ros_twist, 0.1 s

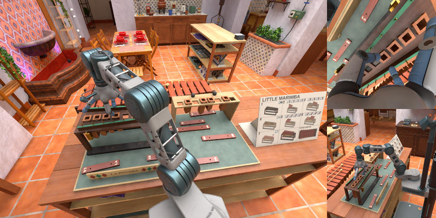R 541 336 258, 0 0 -100, 100 0 0, 42, tips 0 -16 157, 126 0 136, 0 45 157, -126 0 136. Base. Head -8 43. Camera 22 153 723, 73 -10 -68, -14 -99 0

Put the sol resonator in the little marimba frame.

twist: {linear: {x: 0.017, y: -0.189, z: 0.024}, angular: {x: 0.00, y: 0.00, z: 0.00}}
gripper: {position: 0.042}
thumb: {thumb_x: 0.000, thumb_y: 0.000, thumb_z: 0.000}
index: {index_x: 0.000, index_y: 0.000, index_z: 0.000}
middle: {middle_x: 0.000, middle_y: 0.000, middle_z: 0.000}
ring: {ring_x: 0.000, ring_y: 0.000, ring_z: 0.000}
cmd_vel: {linear: {x: 0.000, y: 0.000}, angular: {z: 0.00}}
head: {pan: 0.00, tilt: 0.00}
